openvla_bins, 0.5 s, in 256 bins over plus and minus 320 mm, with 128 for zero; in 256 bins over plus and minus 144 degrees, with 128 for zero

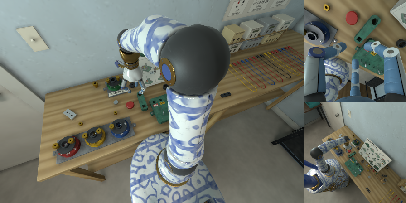R -85 -64 648, -1 57 82, 89 -36 26, 44, tips 0 -30 146, 26 15 146, -26 15 147. Base. Head -22 55. Camera 675, 0 -57 -82

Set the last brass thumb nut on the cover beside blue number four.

175 99 148 128 114 107 80 128 128 128 128 128 128 128 128 128 128 128 128 128 128
